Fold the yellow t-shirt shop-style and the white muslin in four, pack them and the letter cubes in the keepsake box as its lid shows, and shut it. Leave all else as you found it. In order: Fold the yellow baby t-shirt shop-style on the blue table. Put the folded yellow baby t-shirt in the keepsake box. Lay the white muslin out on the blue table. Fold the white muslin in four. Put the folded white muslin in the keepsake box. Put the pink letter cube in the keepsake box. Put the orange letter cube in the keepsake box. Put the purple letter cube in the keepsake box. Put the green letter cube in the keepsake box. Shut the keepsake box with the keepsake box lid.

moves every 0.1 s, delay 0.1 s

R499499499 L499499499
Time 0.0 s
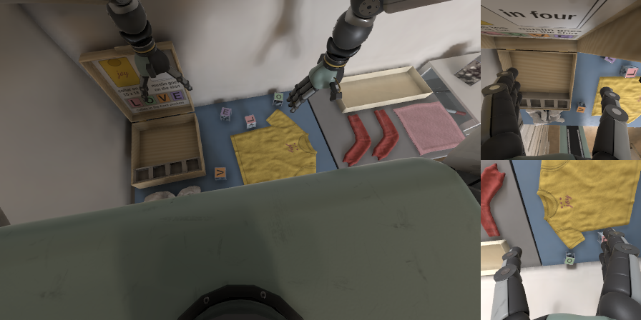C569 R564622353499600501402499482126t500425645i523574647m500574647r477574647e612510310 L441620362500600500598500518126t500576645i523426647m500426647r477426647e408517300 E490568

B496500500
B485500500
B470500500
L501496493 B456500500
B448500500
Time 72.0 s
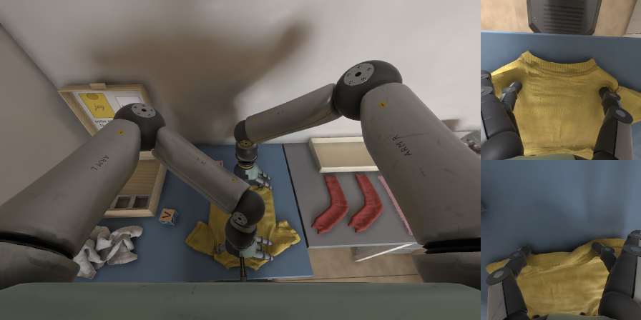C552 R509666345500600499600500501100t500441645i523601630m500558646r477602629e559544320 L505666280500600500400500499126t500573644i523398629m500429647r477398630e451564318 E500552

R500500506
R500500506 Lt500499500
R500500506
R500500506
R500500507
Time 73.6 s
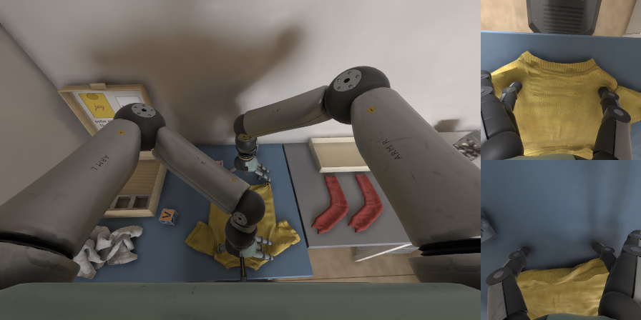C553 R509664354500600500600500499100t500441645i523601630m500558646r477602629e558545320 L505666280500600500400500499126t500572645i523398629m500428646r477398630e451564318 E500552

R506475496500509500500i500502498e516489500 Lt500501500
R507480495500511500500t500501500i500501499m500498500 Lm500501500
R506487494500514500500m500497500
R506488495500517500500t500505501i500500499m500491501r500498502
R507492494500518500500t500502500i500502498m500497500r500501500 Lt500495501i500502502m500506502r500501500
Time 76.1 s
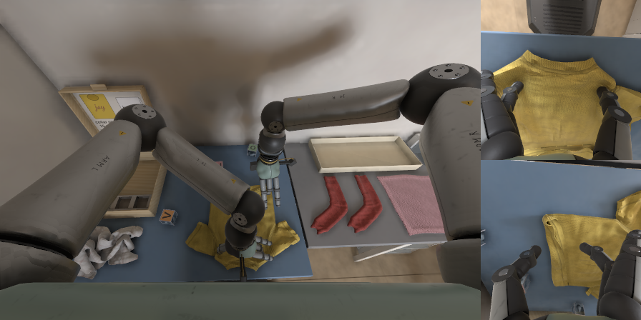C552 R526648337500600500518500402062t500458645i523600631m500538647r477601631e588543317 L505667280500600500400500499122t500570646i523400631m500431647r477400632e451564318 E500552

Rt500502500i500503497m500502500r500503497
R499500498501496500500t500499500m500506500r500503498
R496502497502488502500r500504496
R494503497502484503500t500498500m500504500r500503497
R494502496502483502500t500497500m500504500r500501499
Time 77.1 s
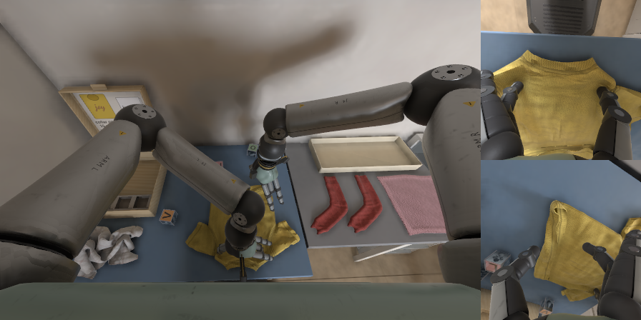C552 R521650335492600505562509422072t500454645i523600632m500544646r477602629e590544316 L505667280500600500400500499122t500570646i523400631m500431647r477400632e451564318 E500552

R494502497503482503500t500495500m500505500
R494502497502482503500t500498500m500502500
R493503497502483503500t500495500m500505500
R493503496503483503500t500498500m500502500e499499500
R494503496503482503500t500495500m500505500
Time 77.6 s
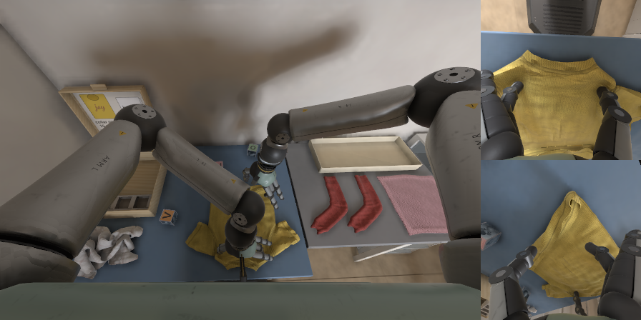C552 R518652334485599506582516444081t500450645i523600632m500549647r477602629e591544316 L504667280500600500400500499122t500570646i523400631m500431647r477400632e451564318 E500552

R494502497503482503500t500498500m500502500
R494503497502483502500t500495500m500505500
R494502497502483503500t500498500m500501500
R493502497503482503500t500495500m500504500
R495502497502486502500t500494500m500505500
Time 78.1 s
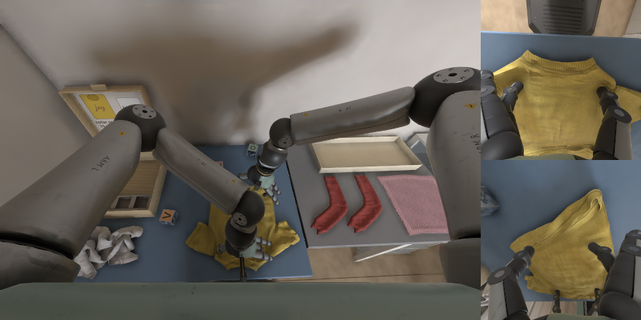C552 R514654333478597505594523476089t500446645i523600632m500553647r477602629e592545315 L505667280500600500400500499122t500570646i523400631m500431647r477400632e451565318 E500552

R497501498501494501500i500504496m500505500
hold
hold
hold
R500507499
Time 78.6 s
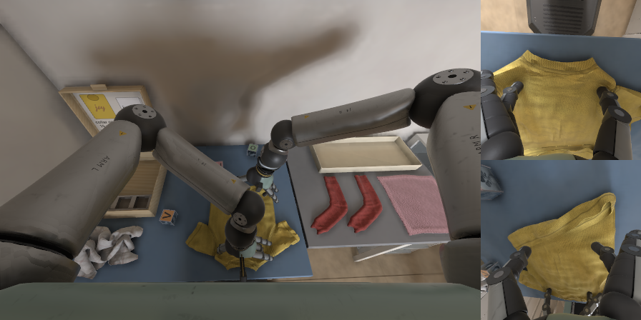C552 R513654332476597504596524485099t500441645i523600631m500557647r477602629e592545315 L505667280500600500400500499122t500570646i523400631m500431647r477400632e451565318 E500552

R500515500
R499516500
R499513500
R500508501
R500505501
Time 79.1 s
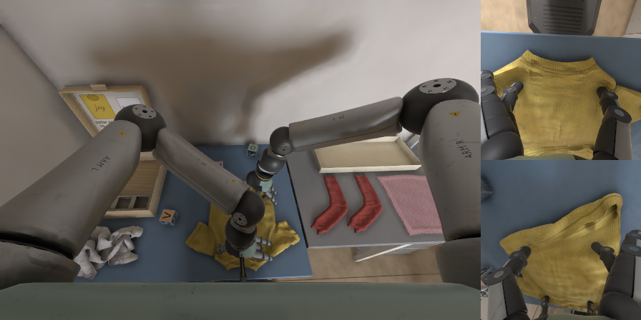C552 R514662333476597504596524484099t500441645i523600631m500557647r477602629e591550316 L505667280500600500400500499122t500570646i523400631m500431647r477400632e451565318 E500552

R499502505
R499500509
R498499513
R498499515
R499500515
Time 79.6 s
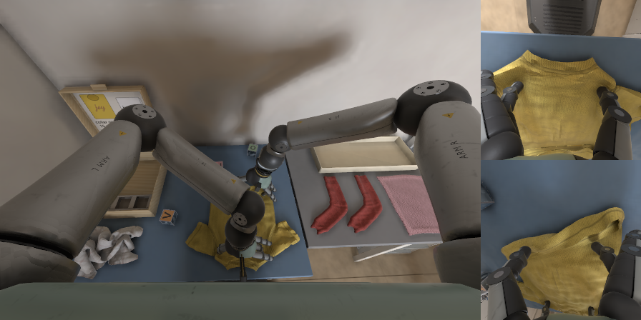C552 R513662339476597504596524484099t500441645i523600631m500557647r477602629e589550317 L505667280500600500400500499122t500570646i523400631m500431647r477400632e451565318 E500552

R498500514
R496499512
R494499510
R491499508
R489499508
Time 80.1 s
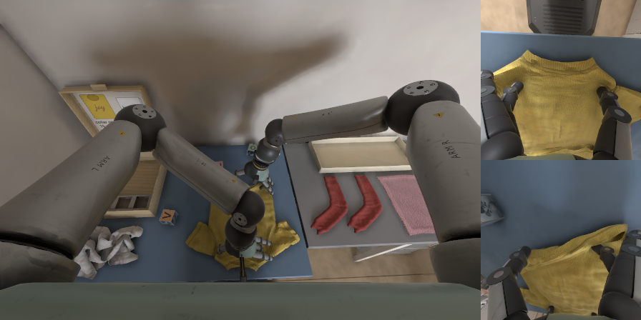C552 R511663346476597504596524484099t500441645i523600631m500558647r477602629e585551318 L505667280500600500400500499122t500570646i523400631m500431647r477400632e451565318 E500552

R487499506
R486499503
R486499501
R487500500e486500503
R487500500
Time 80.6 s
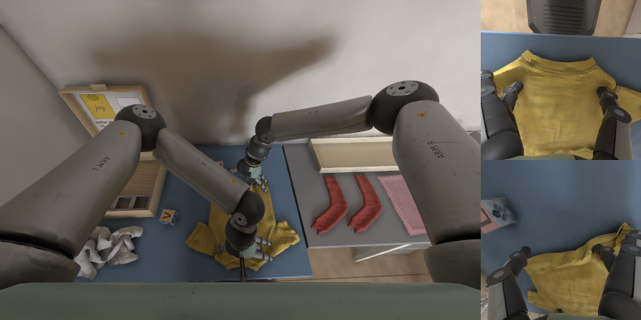C552 R503662348476597504596524484099t500441645i523600631m500558647r477602629e578551319 L505667280500600500400500499122t500570646i523400631m500431647r477400632e451564318 E500552

R487499499
R486498499
R487499499
R486499499
R486500499
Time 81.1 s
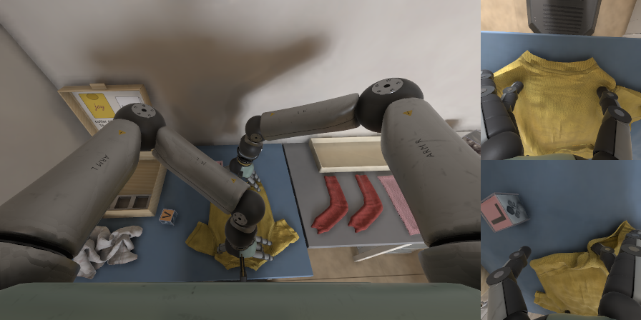C552 R496661348476597504596524484099t500441645i523600631m500558647r477602629e572551320 L505666280500600500400500499122t500570646i523400631m500431647r477400632e451564318 E500552

R486500499
R486499499
R486498499
R487499499
R486499498
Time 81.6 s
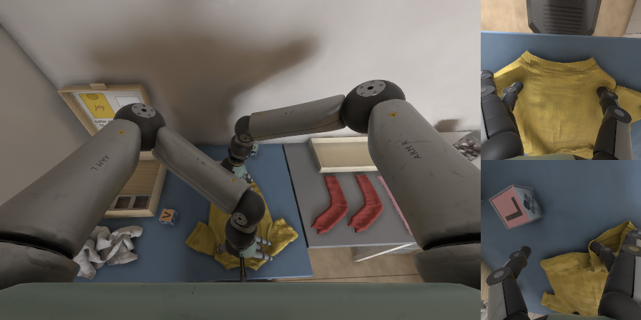C552 R488662347476597504596524484099t500441645i523600631m500558647r477602629e565553320 L505666280500600500400500499122t500570646i523400631m500431647r477400632e451564318 E500552

R486499498
R487499498
R487500497
R487500497
R487499497
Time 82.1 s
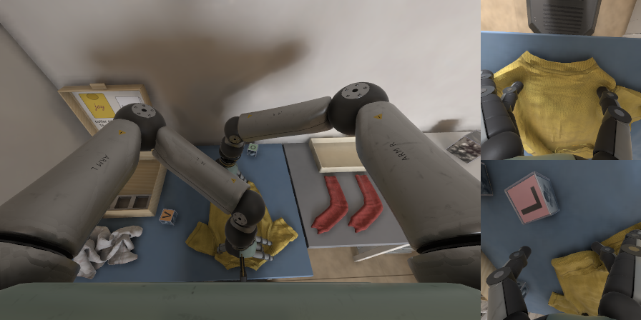C552 R481662347476597504596524484099t500441645i523600631m500558647r477602629e559554320 L505666280500600500400500499122t500570646i523400631m500431647r477400632e451564318 E500552

R487499498
R486499498
R486499497
R487499497
R487499498
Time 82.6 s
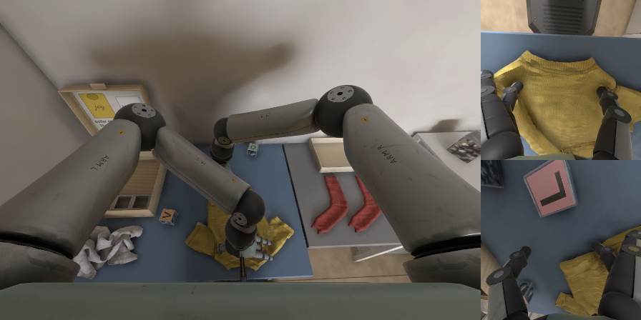C552 R474662346476597504596524484099t500441645i523600631m500558647r477602629e552555320 L505666280500600500400500499122t500570646i523400631m500431647r477400632e451564318 E500552

R487499498
R487499498
R487499497
R487499498
R487500497
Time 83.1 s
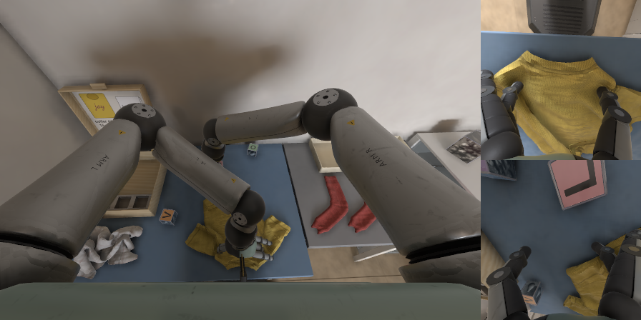C552 R466661345476597504596524484099t500441645i523600631m500558647r477602629e546556319 L505666280500600500400500499122t500570646i523400631m500431647r477400632e451564318 E500552

R487500498
R488499497
R493499498
hold
hold
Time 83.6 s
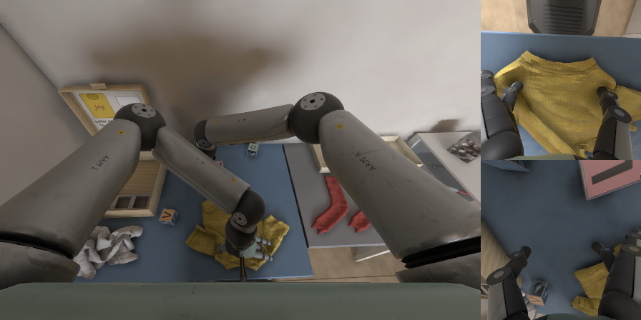C552 R462662344476597504596524484099t500441645i523600631m500558647r477602629e541557317 L505666280500600500400500499122t500570646i523400631m500431647r477400632e451564318 E500552

hold
hold
hold
R501499500
hold
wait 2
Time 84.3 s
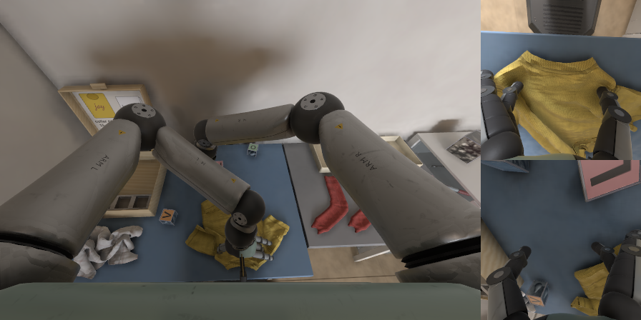C552 R462662345476597504596524484099t500441645i523600631m500558647r477602629e541557317 L505666280500600500400500499122t500570646i523400631m500431647r477400632e451564318 E500552

R499487500
R499475500500501499500
R500474500499504498500 Lm500501500
R503478499498507496500
R510481499498510493500
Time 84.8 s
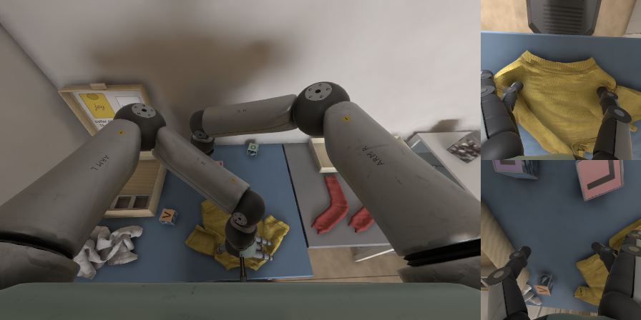C552 R463652345479598504595521479099t500441645i523600631m500558647r477602629e541551318 L505666280500600500400500499122t500570646i523400631m500431646r477400632e451564318 E500552

R517483498497513491500
R524485497497514490500
R527487497497514490500t500501500i500503498
R526491497497514492500i500504496m500499500
R524494497497515494500t500502500i500502498m500498500
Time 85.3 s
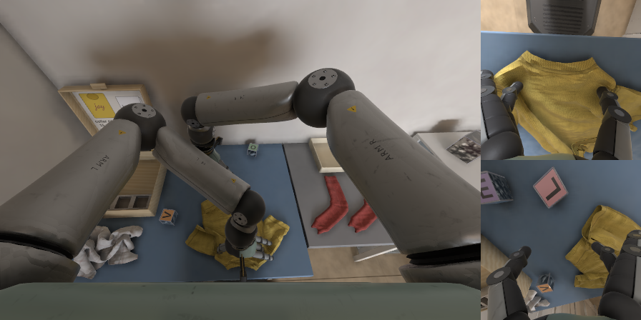C552 R475645344496600501589504454099t500441645i523602630m500558647r477602629e541545318 L505666280500600500400500499122t500570646i523400631m500430646r477400632e451564318 E500552

R523496497498516496500t500505500m500495500
R522497497500517498500t500502500m500497500e515497503
R521498496500517499500t500506501i500497503m500491501r500497502e517494503
R521498496500517500500t500500499i500501500m500498500r500500499e520494503
R520498496500517500500t500503500m500496500r500501499e521498503
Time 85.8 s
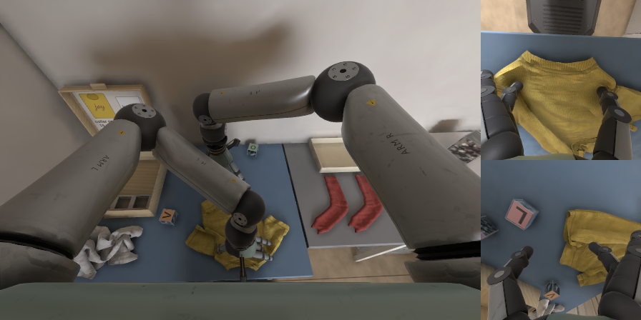C552 R488644343500600500567500426088t500445645i523602630m500551647r477601630e550543319 L505667280500600500400500499122t500570646i523400631m500430646r477400632e451564318 E500552

R520498496500516500500t500506499i500501499m500495499e519499502
R521499495500517500500t500509500m500492500
R520499495500517500500t500510500m500489500e519499501
R520499495500517500500t500509500m500489500e517498500
R518499496500516500500t500507500m500495500e516501500
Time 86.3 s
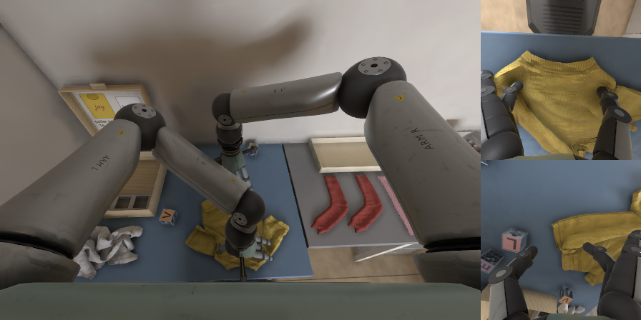C552 R498643341500600500542500409068t500455645i523601630m500540647r477603629e562542320 L505666280500600500400500499122t500570646i523400631m500431646r477400632e451564318 E500552

R511499497500509500500t500506500m500495500e509502500
R503499498t500506500e501501500
Rt500499500i500501499m500493500r500499501e498501500
Rt500501500m500499500r500500501
Rm500499500
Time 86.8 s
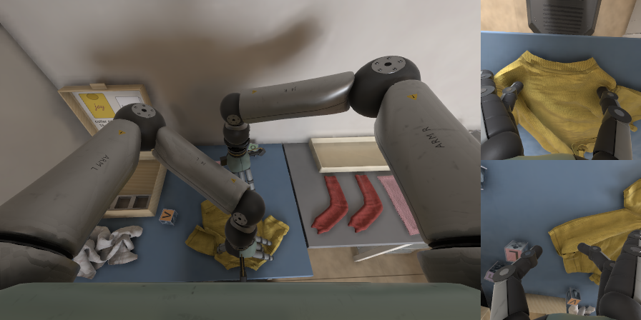C552 R501643341500600500535500406057t500459645i523601631m500534647r477603629e565542320 L505666280500600500400500499122t500570646i523400631m500431646r477400632e451564318 E500552

Rt500504500i500502498m500502500
R499503499500503500500t500503500i500502498m500496500
R495510498500508500500t500506500m500495500r500501499
R493516497500511500500t500508500
R493517498500511500500t500511500m500495500
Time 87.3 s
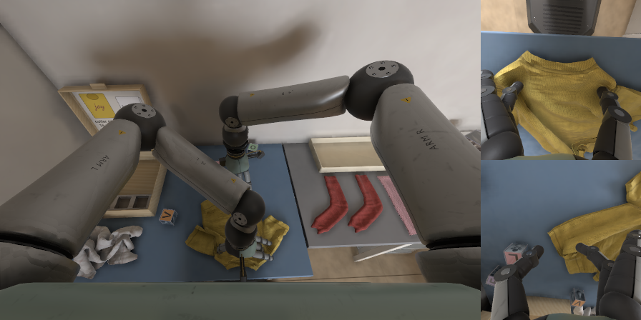C552 R499647340500600500525500403048t500464645i523600631m500531647r477601631e563546320 L505666280500600500400500499122t500570646i523400631m500431646r477400632e451564318 E500552

R494517498500511500500t500505500m500495500
R495517498500512500500t500506500
R496518499500511500500t500503499i500502498m500495499r500501499
R497518499500509500500t500508498i500500499m500490497r500499501
R498517499501506500500t500501500i500502498m500499500r500502498
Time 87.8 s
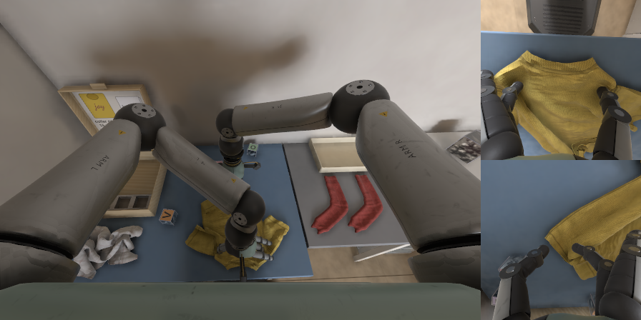C552 R496657340500600499505499400032t500473645i523599632m500523646r477601631e560554320 L505666280500600500400500499122t500570646i523400631m500431646r477400632e451564318 E500552

R499518499501504500500t500501500i500504496m500502501
R499514498500503500500t500499501i500504496
hold
Ri500504496
Ri500504496
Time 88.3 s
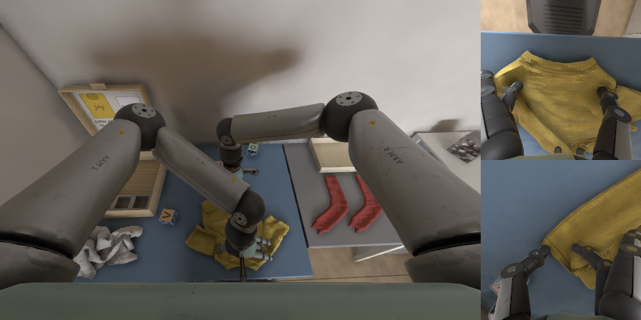C552 R496663340500600499501499400033t500473645i523598633m500525647r477601631e558558320 L505666280500600500400500499122t500570646i523400631m500431646r477400632e451564318 E500552

Ri500504496
R500501499
R500505499
R500508499
R500507499i500504496
R500504499
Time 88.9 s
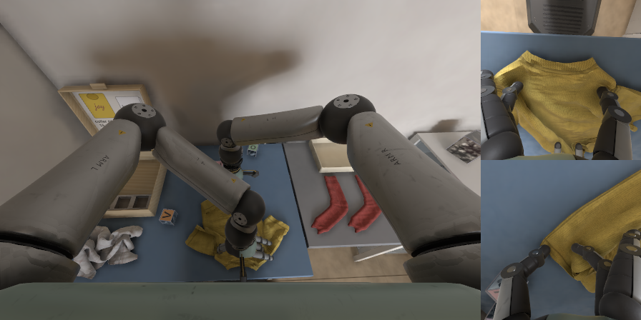C552 R496666340500600499501499400033t500474645i523598633m500525647r477601631e558560320 L505666280500600500400500499122t500570646i523400631m500431646r477400632e451564318 E500552

R500503499
R500502499
Rt500499500 L500501500
R500501499
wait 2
Rt500503500i500505496m500496500r500502498 L500500499
Rt500506500m500493500
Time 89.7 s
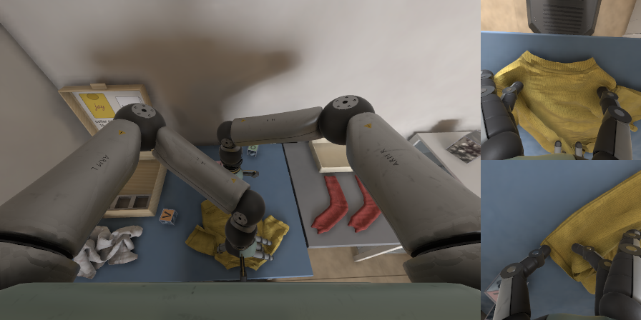C552 R496666340500600500501500400033t500474645i523598633m500525647r477601631e558560320 L505667281500600500400500499122t500570646i523400631m500431646r477400632e451564319 E500552

Rt500510500m500490500
R500500498t500503500m500495499r500502498
Rt500507498i500499501m500489496r500499500
Rt500511496i500495504m500482493r500496503
Rt500511496i500492506r500494505
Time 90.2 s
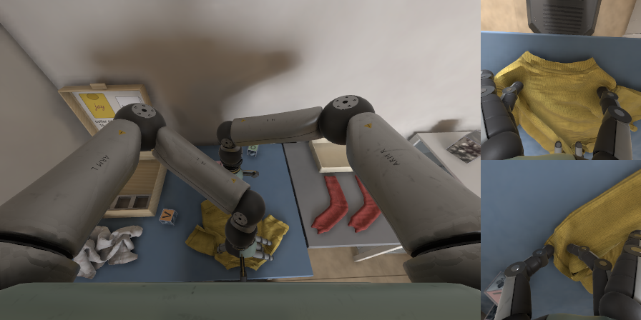C552 R496666340500600500501500400014t500482644i523601631m500514645r477598633e558560320 L505666280500600500400500499122t500570646i523400631m500431646r477400632e451564318 E500552

Rt500509497i500493506r500495504
Rt500507498i500494505m500494498r500497502
R500500499i500493504r500497502
Rm500493498
R500501499t500507498i500497502r500497502
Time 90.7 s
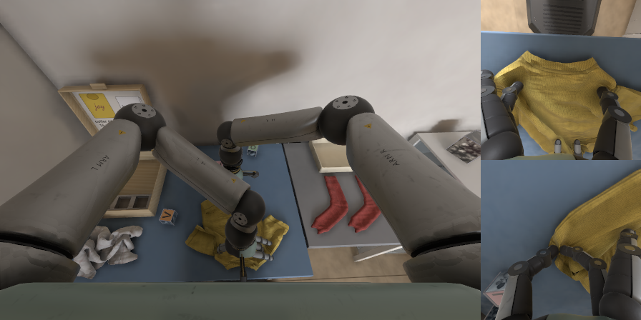C552 R496666340500600499501499400000t500488642i523590640m500506642r477590639e558560320 L505666280500600500400500499122t500570646i523400631m500431646r477400632e451564318 E500552

Rm500492497r500497502
hold
Rt500508498m500491497
hold
Rt500508497
Rt500509497m500490496
Rm500489496
R501497499
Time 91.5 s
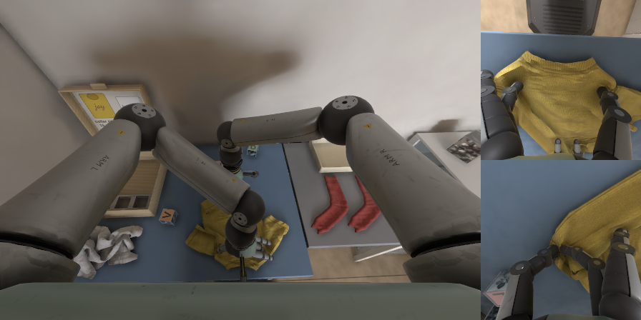C552 R496666340500600500501500400000t500489644i523587641m500506644r477587641e558560320 L505666280500600500400500499122t500570646i523400631m500431646r477400632e451564319 E500552

R501489499500501500500
R502484499501503500500t500510496m500488495
R503482499501503500500
R505484499500504500500
R507485500500507500500
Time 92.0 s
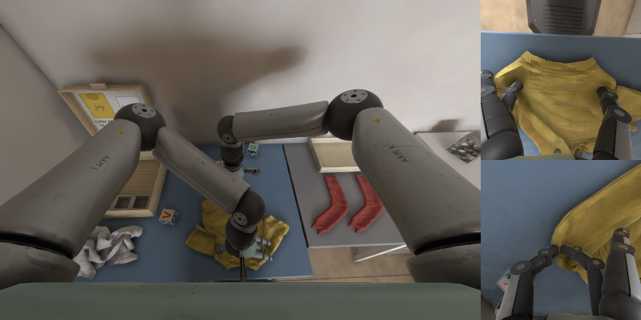C552 R497659340500600500496500400000t500488644i523587641m500505644r477587641e561556320 L505666280500600500400500499122t500570646i523400631m500431646r477400632e451564318 E500552

R510487501500508500500
R513488502500508500500e511492501 L500501499
R516488502500509500500e512485501
R517489502500509500500e513485500
R518491502500509500500e515490499 Lt500499500
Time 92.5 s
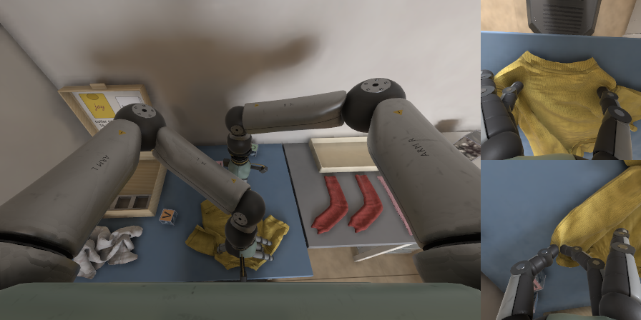C552 R506652342500600500478500402000t500488644i523587641m500505644r477587641e568550320 L505667280500600500400500499122t500570646i523400631m500431646r477400632e451564318 E500552

R518494502500508499500 L500500499
R518497503500508499500
R517498504500509500500
R516500502500508500500
R517502502500508500500 Lt500499500
